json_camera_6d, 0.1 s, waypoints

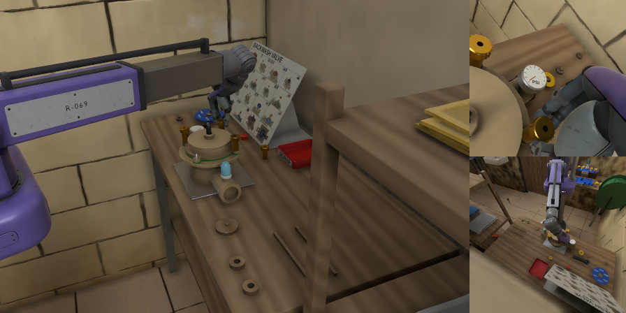R -43 -109 1324, 10 90 42, -63 -27 73, 18, tips 12 28 122, 24 62 123, 6 59 122, -8 28 69, -17 30 59. Base. Camera 694, -4 -87 -49
{"arm": {"position": [-0.043, -0.109, 1.324], "rotation": [-0.774, 0.333, -0.539, -0.626, -0.271, 0.732], "gripper": 0.018, "thumb": [0.012, 0.028, 0.122], "index": [0.024, 0.062, 0.123], "middle": [0.006, 0.059, 0.122], "ring": [-0.008, 0.028, 0.069], "little": [-0.017, 0.030, 0.059]}, "base": [0.000, 0.000, 0.000]}

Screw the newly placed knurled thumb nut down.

{"arm": {"position": [-0.044, -0.109, 1.323], "rotation": [-0.988, 0.105, -0.115, -0.148, -0.391, 0.908], "gripper": 0.004, "thumb": [0.017, 0.044, 0.117], "index": [0.022, 0.054, 0.121], "middle": [0.006, 0.053, 0.120], "ring": [-0.008, 0.027, 0.065], "little": [-0.016, 0.031, 0.058]}, "base": [0.000, 0.000, 0.000]}
